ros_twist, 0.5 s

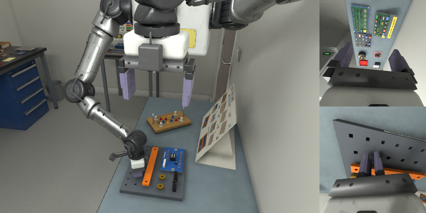R 297 -84 45, 0 0 -100, -89 -46 0, 12. L 609 89 607, 0 0 -100, 0 100 0, 94. Base. Camera 948 179 779, -84 -21 -50, -24 97 0

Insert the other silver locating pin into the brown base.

right_twist: {linear: {x: -0.001, y: 0.001, z: 0.021}, angular: {x: 0.00, y: 0.00, z: 0.00}}
right_gripper: {position: 0.006}
left_twist: {linear: {x: 0.000, y: 0.000, z: 0.000}, angular: {x: 0.00, y: 0.00, z: 0.00}}
left_gripper: {position: 0.094}
cmd_vel: {linear: {x: 0.000, y: 0.000}, angular: {z: 0.000}}
